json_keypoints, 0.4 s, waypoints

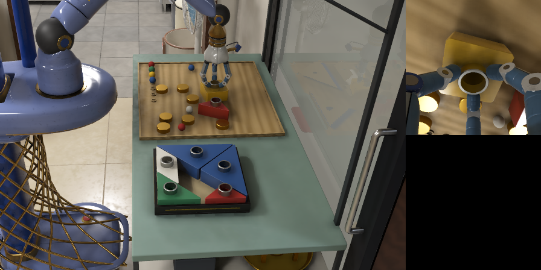R 576 135 908, 0 0 -100, -9 -100 0, 35, tips 0 -26 147, 22 13 147, -22 13 147. Base. Camera 311 -1436 1796, 12 81 -58, 99 -11 5
{"arm": {"points": [575.3, 135.1, 1028.2, 578.2, 162.3, 908.1, 573.3, 107.1, 908.3], "thumb": [0.0, -25.7, 146.8], "index": [22.5, 13.1, 146.6], "middle": [-21.9, 12.8, 147.1]}, "base": [0.0, 0.0, 0.000]}

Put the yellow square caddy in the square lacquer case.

{"arm": {"points": [575.0, 134.8, 1034.2, 577.4, 152.9, 914.2, 574.1, 116.5, 914.2], "thumb": [0.0, -13.3, 142.5], "index": [8.3, 5.3, 140.4], "middle": [-5.7, 3.2, 139.6]}}
